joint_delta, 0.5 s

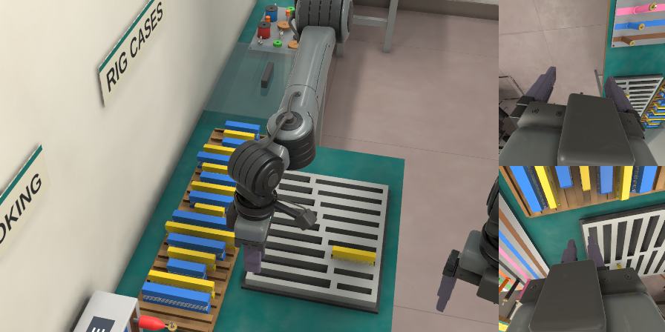R joints -2 -6 -12 81 32 -79 55, 398 -164 88, 0 0 -100, -96 -27 0, 24. L joints 3 0 -5 99 -1 -102 6, 448 209 228, 0 0 -100, 0 -100 0, 94. Torso joints 685. Base. Camera 1081 187 953, -67 -36 -65, -48 88 1

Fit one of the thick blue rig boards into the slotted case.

R626509636367419515456500 B500500500
